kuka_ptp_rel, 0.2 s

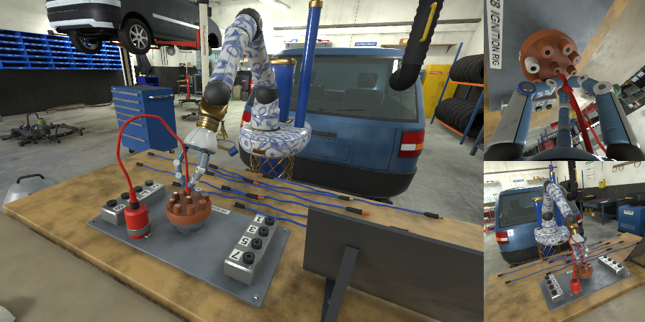R joints 2 38 6 97 -30 16 34, 675 1 144, 50 -7 -86, 86 -8 51, 11, tips 0 -11 145, 13 7 145, -12 7 146. Torso joints 585. Base. Camera 1089 337 432, -84 -37 -39, -42 91 3

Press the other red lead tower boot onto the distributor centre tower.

PTP_REL {A1 -7.19, A2 -0.29, A3 -8.10, A4 2.13, A5 -2.82, A6 -4.10, A7 5.19}
GRIP(0.0)
